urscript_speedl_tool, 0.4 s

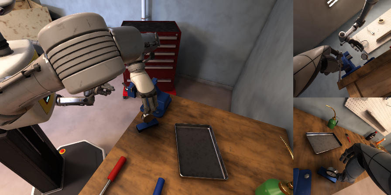R 8 426 443, 0 100 0, 44 0 -90, 43, tips 14 21 134, 25 81 135, 6 80 135, -11 81 131. L -195 578 686, 86 25 -44, -22 97 11, 0, tips 27 -85 102, 30 -115 134, 6 -44 70, -11 -41 63. Camera 1451, 0 65 76, 100 -1 0

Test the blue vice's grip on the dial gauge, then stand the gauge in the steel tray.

speedl(in_tool([-0.009, 0.001, 0.073, 0.00, 0.00, 0.00]), a=5) # right
rq_move(171) # right
set_thumb([0.003, 0.011, 0.000]) # right
set_index([0.000, -0.011, 0.000]) # right
set_middle([0.000, -0.014, 0.000]) # right
set_ring([0.000, -0.013, 0.000]) # right
speedl(in_tool([0.000, 0.000, -0.001, 0.00, 0.00, 0.00]), a=5) # left
rq_move(255) # left
set_thumb([0.000, 0.000, 0.000]) # left
set_index([0.000, 0.000, 0.000]) # left
set_middle([0.000, 0.000, 0.000]) # left
set_ring([0.000, 0.000, 0.000]) # left
